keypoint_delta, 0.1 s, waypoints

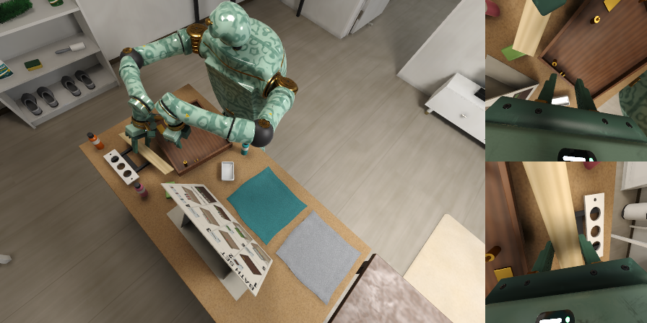R -349 872 500, -20 92 -34, -60 -39 -70, 47. L -163 773 481, 2 100 5, 37 -6 93, 36. Base. Camera 1745, 9 88 46, 100 -10 0

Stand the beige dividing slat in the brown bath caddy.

R540503521473484451491466468 L499501501500500500502500499 B500499500
